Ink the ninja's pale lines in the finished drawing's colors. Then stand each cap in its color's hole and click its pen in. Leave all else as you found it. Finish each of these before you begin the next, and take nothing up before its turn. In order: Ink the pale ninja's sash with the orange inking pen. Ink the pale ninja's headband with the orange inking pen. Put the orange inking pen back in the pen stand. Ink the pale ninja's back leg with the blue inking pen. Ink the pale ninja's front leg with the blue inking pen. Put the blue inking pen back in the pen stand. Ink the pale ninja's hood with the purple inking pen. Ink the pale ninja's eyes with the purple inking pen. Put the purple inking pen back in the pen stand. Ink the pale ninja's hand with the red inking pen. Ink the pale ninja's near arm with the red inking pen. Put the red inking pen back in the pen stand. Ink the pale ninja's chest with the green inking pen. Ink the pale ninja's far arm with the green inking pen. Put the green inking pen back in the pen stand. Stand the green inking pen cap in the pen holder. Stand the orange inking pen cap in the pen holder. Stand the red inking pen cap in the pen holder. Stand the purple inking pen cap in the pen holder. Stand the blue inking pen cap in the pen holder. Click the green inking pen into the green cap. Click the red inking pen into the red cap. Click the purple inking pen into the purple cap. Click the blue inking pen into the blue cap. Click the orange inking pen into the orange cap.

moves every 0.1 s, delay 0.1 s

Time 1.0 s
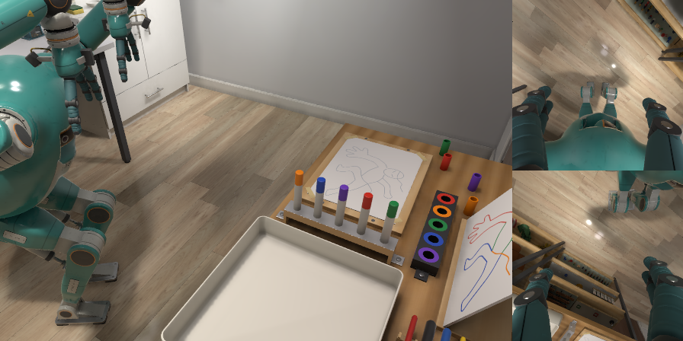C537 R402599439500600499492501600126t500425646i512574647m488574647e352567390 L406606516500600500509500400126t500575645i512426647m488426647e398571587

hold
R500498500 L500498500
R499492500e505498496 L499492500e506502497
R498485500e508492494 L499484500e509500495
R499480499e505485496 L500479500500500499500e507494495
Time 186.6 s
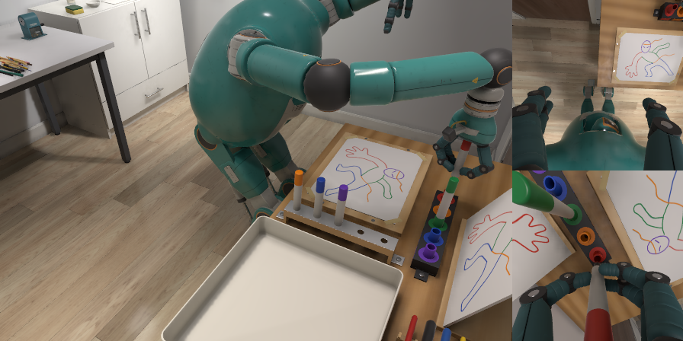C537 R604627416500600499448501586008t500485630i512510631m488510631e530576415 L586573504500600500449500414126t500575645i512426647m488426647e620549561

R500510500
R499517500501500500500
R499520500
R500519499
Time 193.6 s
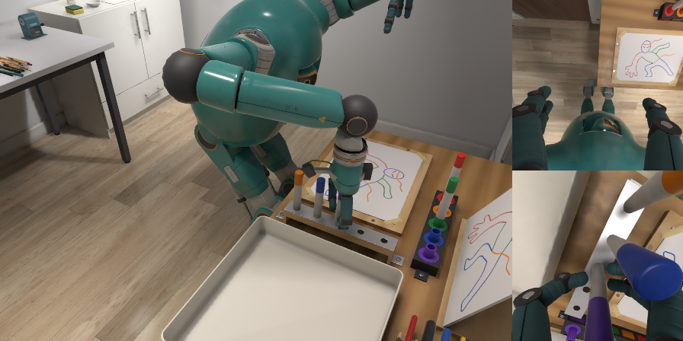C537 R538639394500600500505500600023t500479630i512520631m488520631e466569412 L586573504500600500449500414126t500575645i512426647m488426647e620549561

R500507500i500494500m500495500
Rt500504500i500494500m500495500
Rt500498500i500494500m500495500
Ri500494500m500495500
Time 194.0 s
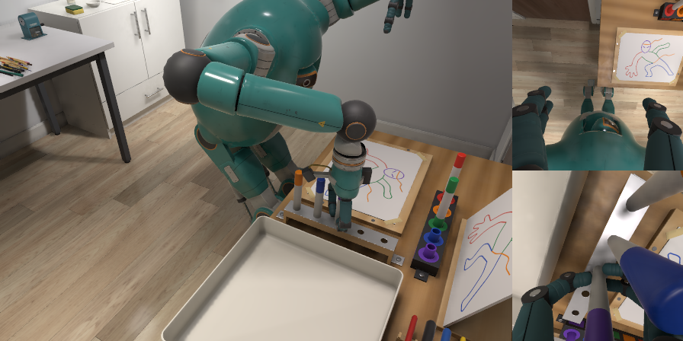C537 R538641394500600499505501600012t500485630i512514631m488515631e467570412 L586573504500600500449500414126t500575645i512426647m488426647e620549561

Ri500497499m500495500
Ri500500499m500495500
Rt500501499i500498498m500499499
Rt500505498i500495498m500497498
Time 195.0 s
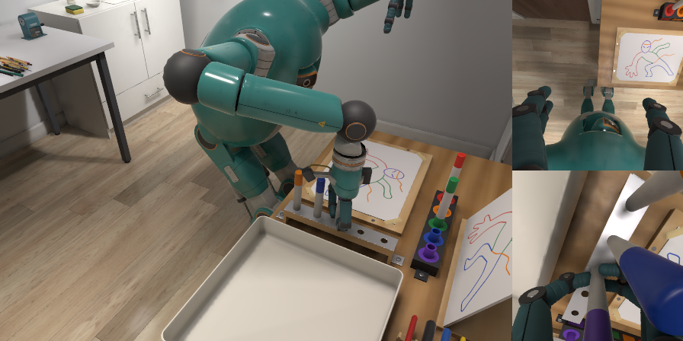C537 R538641394500600500505500600008t500485629i512509631m488510631e467570412 L586573504500600500449500414126t500575645i512426647m488426647e620549561

R500479499t500507495i500493496m500494496
R501469499500500500500t500508495i500492496m500493496
R508464496500497500500t500509495
R518465493500493500500t500506497i500494497m500495498
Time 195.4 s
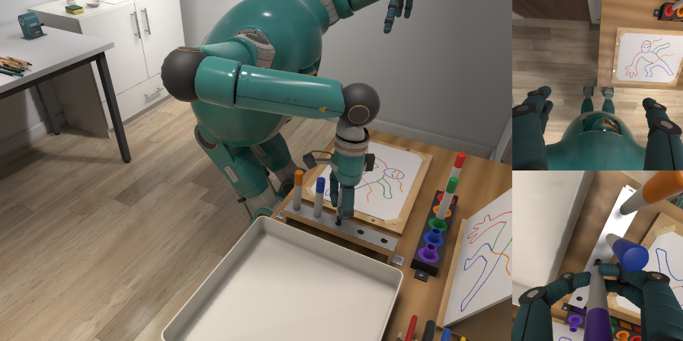C537 R538631394500600500504500600008t500485629i512509631m488510630e466569412 L586573504500600500449500414126t500575645i512426647m488426647e620549561

R529477488500488500500
R537490484500484500500t500506496e540503490
R542498481500483501500
R545499480499483500500
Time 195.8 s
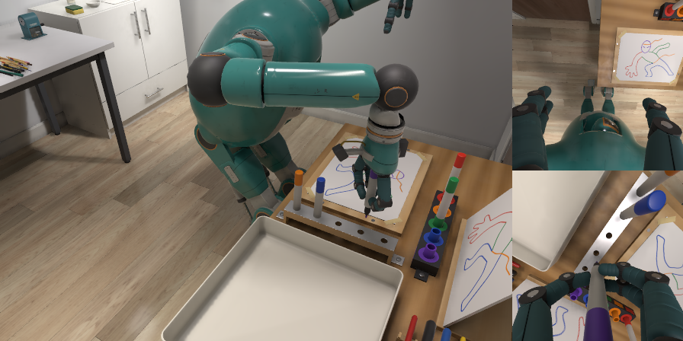C537 R549623389500600500488500599008t500484630i512509631m488510631e478570409 L586573504500600500449500414126t500575645i512426647m488426647e620549561

R546501480500482500500t500507495m500495497
R544502481500482500500t500508495i500493496
R537504484499485499500t500509494i500492495m500494496
R528507487499489499500m500493496
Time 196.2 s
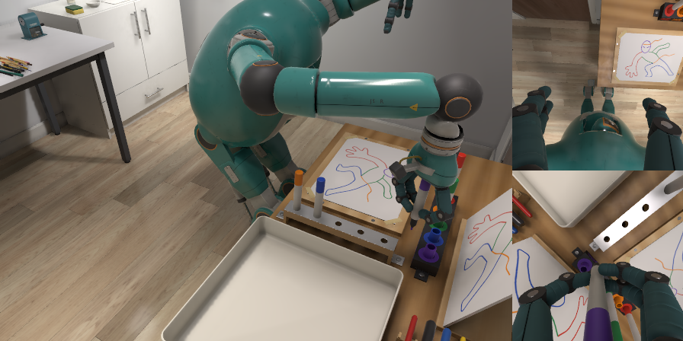C537 R571623379499600501459499591008t500484630i512509631m488509631e501573407 L586573504500600500449500414126t500575645i512426647m488426647e620549561

R519508491499492500500
R513508494499494500500t500508495i500493496m500495497
R507506496t500506497i500494497m500496498
R502504498499499499500
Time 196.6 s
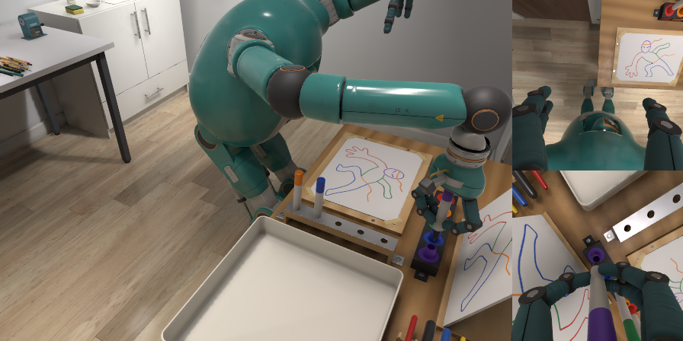C537 R579626375499600500449499586007t500485629i512509631m488509631e512576408 L586573504500600500449500414126t500575645i512426647m488426647e620549561

R501502500
R500501500t500506496i500494496e500498500
R500501500e501497500
hold
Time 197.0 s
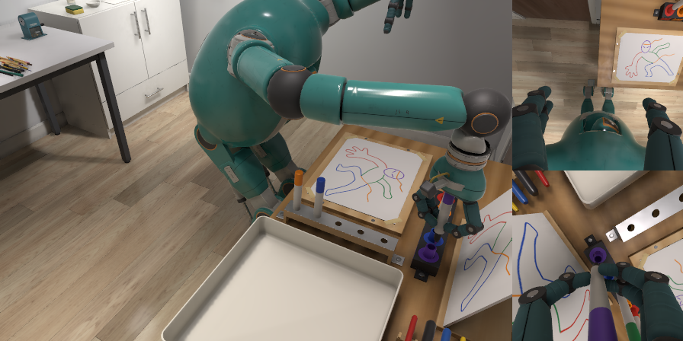C537 R579627375500600499449500586008t500484629i512509631m488510631e513576408 L586574504500600500449500414126t500575645i512426647m488426647e620549561

hold
hold
R500504501501500501500
R500510501502500502500
R499516501503500503500
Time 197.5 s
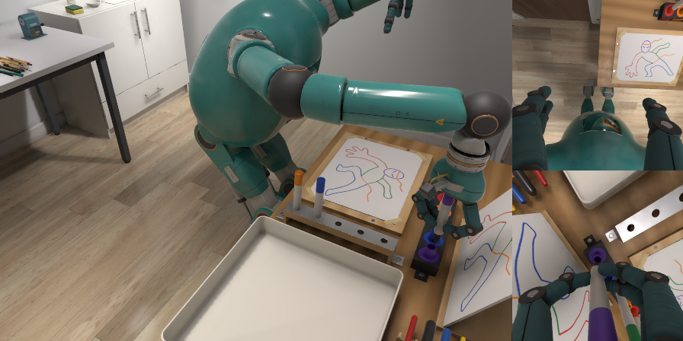C537 R579628375499600500449499586008t500484629i512509631m488510631e513576408 L586573504500600500449500414126t500575645i512426647m488426647e620550561

R499520501503500503500
R499520500
R500517500
R500515500
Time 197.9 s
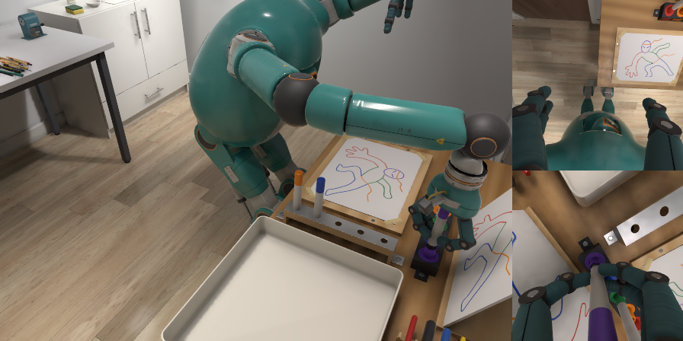C537 R579637376496600504449495586008t500484629i512509631m488510631e515580408 L586573504500600500449500414126t500575645i512426647m488426647e620550561

R500515500
R500517500t500507497
R500519500t500508496m500494497
R500519500t500509496i500493497
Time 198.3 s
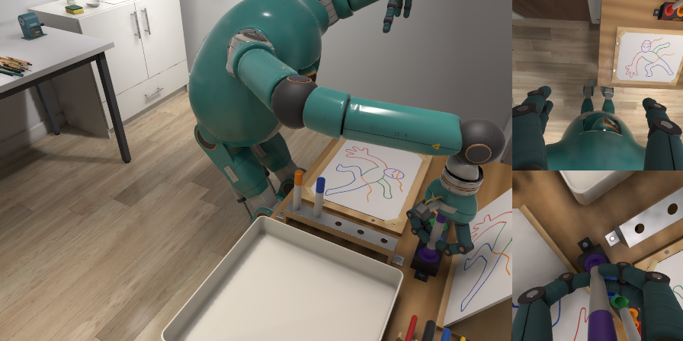C537 R579639376497600503449496586008t500484629i512509630m488510630e515582408 L586573505500600500449500414126t500575645i512426647m488426647e620549561

Rm500493497
R500516500
R500511500
R500503500
R500495500
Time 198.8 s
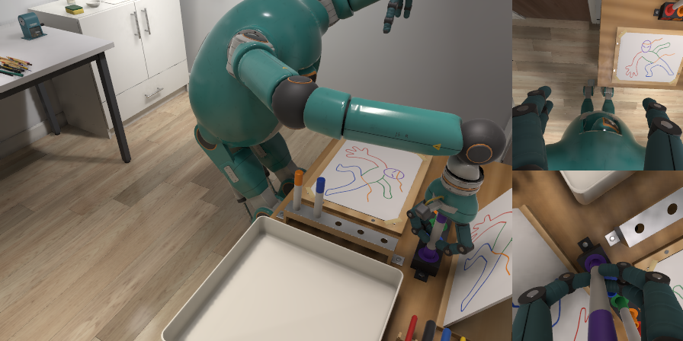C537 R579638376497600503449495586008t500485629i512509630m488510630e515582408 L586574504500600500449500414126t500575645i512426647m488426647e620550561

R500491500e500494501
R500490500t500507496m500494496e501492501
R499494500t500506497i500494497m500495497
R500498500
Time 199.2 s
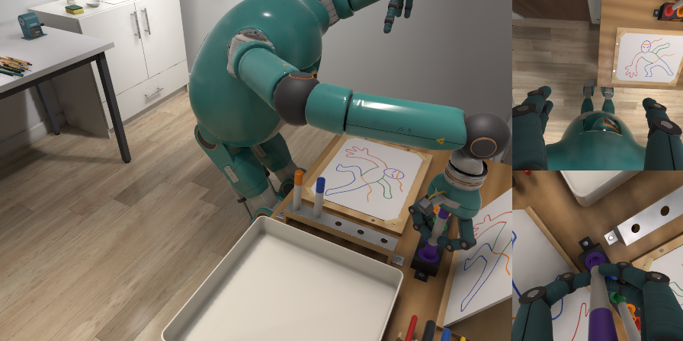C537 R579635376496600503449495586007t500485629i512509631m488510631e515580408 L586573504500600500449500414126t500575645i512426647m488426647e620549561

Rm500495496
hold
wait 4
R500503500
R500506500t500505497i500495497m500496497
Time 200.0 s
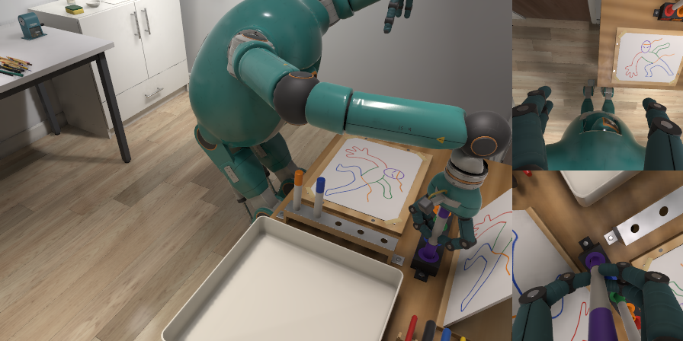C537 R579635376496600504449495586008t500485629i512509631m488510631e515579408 L586573504500600500449500414126t500575645i512426647m488426647e620549561

R500507500t500502499i500498499m500499499
R500506500t500499500i500501500m500501500
R500504500t500498500i500502500m500502500
Rt500496500i500504500m500504500
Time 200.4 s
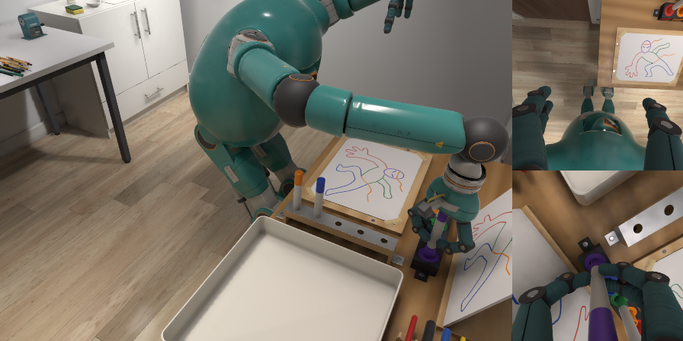C537 R579637376496600504449495586008t500484630i512509631m488510631e515581408 L586573504500600500449500414126t500575645i512426647m488426647e620549561

Rt500496500i500505500m500505500
R500499500t500494500i500510500m500508500
R500495500t500498500i500507500
R500490500
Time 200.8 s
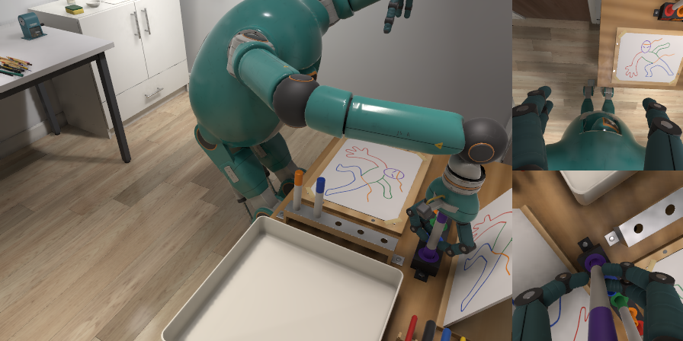C537 R579638376496600504449495586018t500480630i512515631m488515631e515581408 L586573504500600500449500414126t500575645i512426647m488426647e620549561

R500479500
R500469500t500501500
R500463500
R500459500
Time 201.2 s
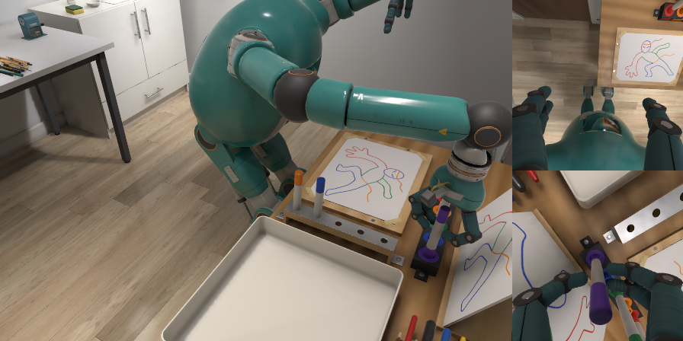C537 R579631376496600504449495586023t500479630i512519631m488520631e516577409 L586573504500600500449500414126t500575645i512426647m488426647e620549561

R500457500500501500500
R497458502500503500500e504480506
R483474508500508500500e480485497
R468491515499512500500e455494489
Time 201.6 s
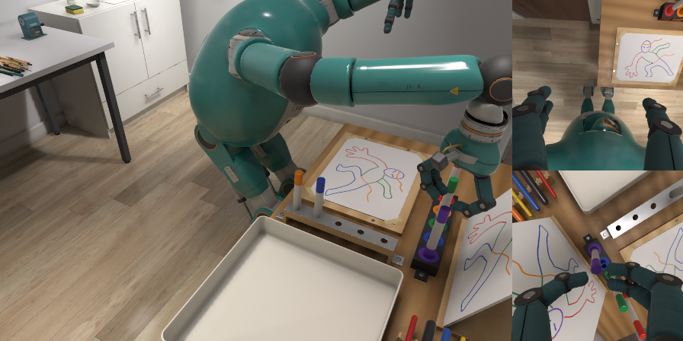C537 R579613376497600504450495586023t500479630i512519631m488520631e518570411 L586573504500600500449500414126t500575645i512426647m488426647e620549561

R457501518499514500500e442498489
R454505521499514499500e438498494
R453506522499515499500
R453506522500515500500
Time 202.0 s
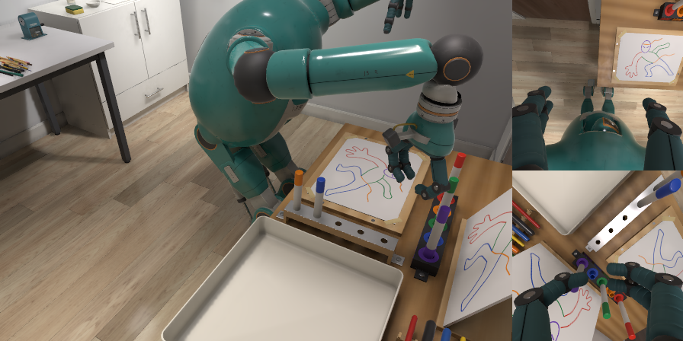C537 R562609384498600502468498595023t500479630i512519631m488520631e495568408 L586574504500600500449500414126t500575645i512426647m488426647e620549561

R453506522500514500500
R455506522500514499500
R459505520500513499500
R465504516500511500500
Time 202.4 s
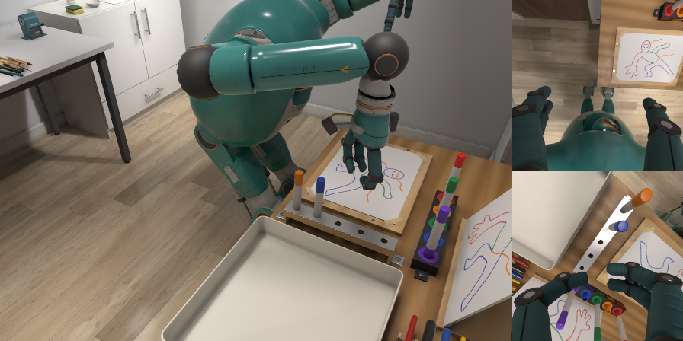C537 R542612394500600500490500600023t500479630i512519631m488520631e470567411 L586573504500600500449500414126t500575645i512426647m488426647e620549561

R475503512500508500500
R483503508500505500500
R489502505500503501500
R494501502501502501500
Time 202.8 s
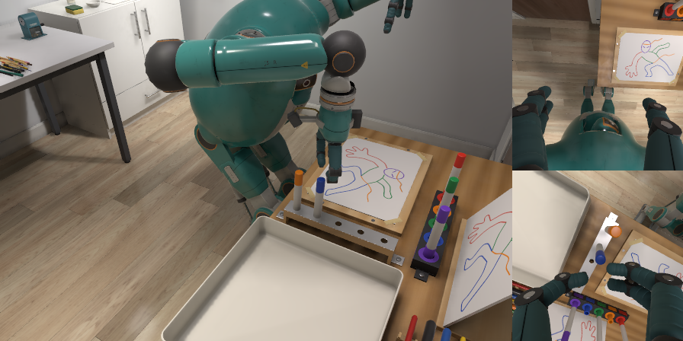C537 R530614400500600499503501600023t500479630i512519631m488520631e458566417 L586573504500600500449500414126t500575645i512426647m488426647e620549561

R497500501501501500500
R498500501500501500500
hold
hold
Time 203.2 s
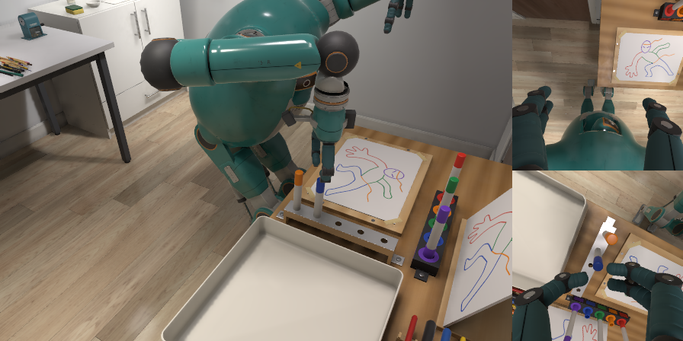C537 R528614400500600500505500600023t500479630i512519631m488520631e456566417 L586573504500600500449500414126t500575645i512426647m488426647e620549561

hold
R500504500
R500510500
R500519500
